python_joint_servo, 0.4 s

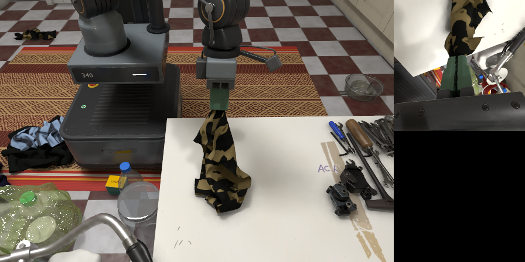R joints -44 34 85 -15 51 -34, 481 357 615, 26 -2 -96, 96 -7 27, 2. Torso joints 121. Camera 909 313 983, -69 -1 -73, 0 100 -1
arm.servo_j([-0.771, 0.594, 1.483, -0.254, 0.898, -0.586])
arm.gripper.move(0.002)
torso.move(0.121)

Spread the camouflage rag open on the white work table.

arm.servo_j([-0.883, 0.570, 1.744, -0.406, 0.678, -0.324])
arm.gripper.move(0.000)
